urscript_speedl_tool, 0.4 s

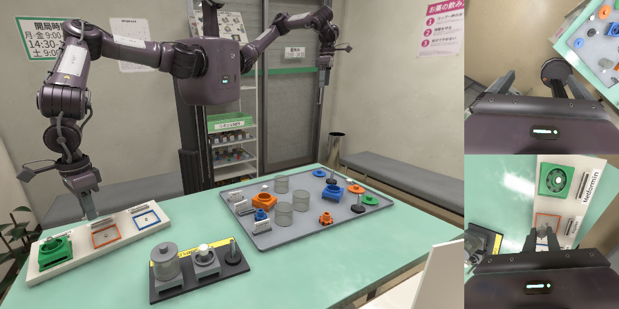R -388 328 491, 1 100 0, -76 0 65, 20. L 433 75 1105, 0 100 0, -53 0 -85, 110. Base. Camera 452, -2 35 94, 100 5 0

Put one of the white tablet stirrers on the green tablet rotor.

speedl(in_tool([0.183, 0.078, 0.015, 0.01, 0.02, 0.24]), a=5) # right
rq_move(230) # right
speedl(in_tool([0.000, 0.000, 0.000, 0.00, 0.00, 0.00]), a=5) # left
rq_move(0) # left
set_base([0.000, 0.000, 0.000])
